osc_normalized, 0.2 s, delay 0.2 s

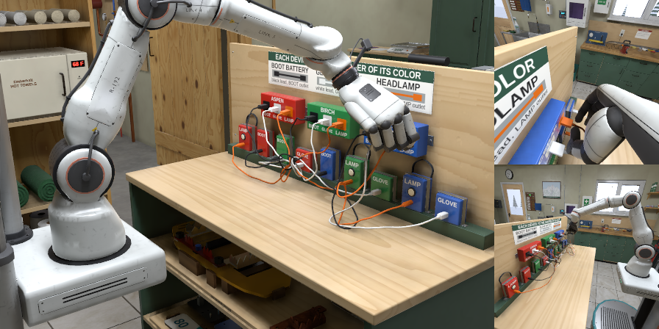R 732 -241 195, 45 6 -89, -4 -100 -9, 3, tips 25 49 155, 25 84 157, 9 62 105, -14 57 94, -30 56 85. Base. Camera -312 -1111 570, 55 78 -30, 81 -58 -2

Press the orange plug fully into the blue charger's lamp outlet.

[0.000, 0.000, 0.000, 0.000, 0.000, 0.000, 1.00, 0.000, 0.007, 0.000, 0.000, -0.017, 0.001, 0.000, 0.000, 0.000, 0.000, 0.000, 0.000, 0.000, 0.000, 0.000, 0.000, 0.000, 0.000]
